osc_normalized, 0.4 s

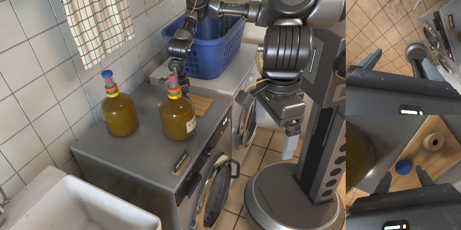R 559 -261 56, 0 0 -100, 15 -99 0, 66. L 479 435 421, 0 0 -100, 0 -100 0, 110. Base. Camera 736 831 857, -9 -78 -63, -97 20 -12

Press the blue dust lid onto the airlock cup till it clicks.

[0.001, 0.001, -0.091, 0.000, 0.000, 0.000, -0.19, 0.000, 0.000, 0.000, 0.000, 0.000, 0.000, -1.00, 0.000, 0.000, 0.000]
